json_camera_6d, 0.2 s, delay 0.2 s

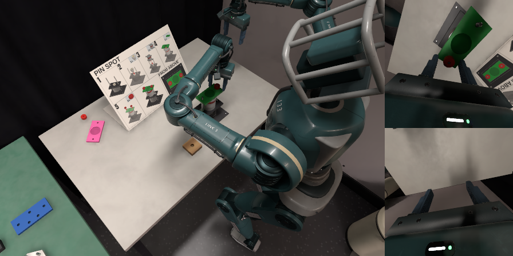R 187 -415 1180, 0 57 82, -70 -59 41, 80. L 104 -179 1087, 0 57 82, -92 -33 23, 50. Base. Camera 1767, 0 -56 -83
{"right": {"position": [0.187, -0.415, 1.180], "rotation": [-0.715, 0.574, -0.399, -0.699, -0.588, 0.407], "gripper": 0.080}, "left": {"position": [0.104, -0.179, 1.087], "rotation": [-0.396, 0.758, -0.518, -0.918, -0.326, 0.226], "gripper": 0.050}, "base": [0.000, 0.000, 0.000]}

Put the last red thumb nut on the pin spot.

{"right": {"position": [0.187, -0.415, 1.180], "rotation": [-0.715, 0.574, -0.399, -0.699, -0.588, 0.407], "gripper": 0.080}, "left": {"position": [0.091, -0.186, 1.060], "rotation": [-0.245, 0.798, -0.551, -0.970, -0.200, 0.142], "gripper": 0.050}, "base": [0.000, 0.000, 0.000]}
